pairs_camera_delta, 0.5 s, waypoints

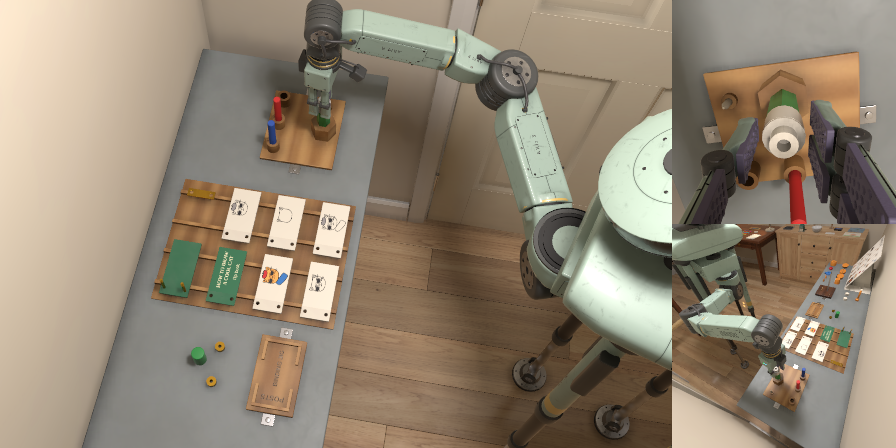R -26 -256 1745, -1 44 90, -31 85 -42, 36. Base. Camera 1579, 2 -44 -90

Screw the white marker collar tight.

position x=+1 y=+1 z=+0 rotation rx=+0.1 ry=-0.5 rz=-1.0 grip=-36 | base forward=+0 left=+0 turn_left=+0.0
